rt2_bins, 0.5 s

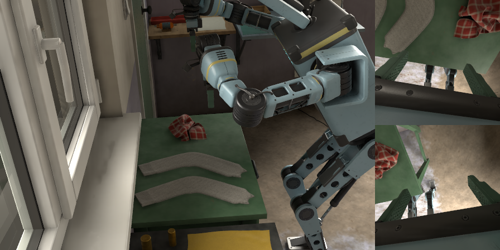R 530 -302 391, -1 0 -100, 0 -100 0, 110. L 485 118 325, 0 0 -100, -2 -100 0, 106. Base. Camera 568 1636 1058, 0 -87 -49, -100 3 -6

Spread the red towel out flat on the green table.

0 128 128 128 128 128 128 0 136 113 95 126 126 43 195 128 128 128
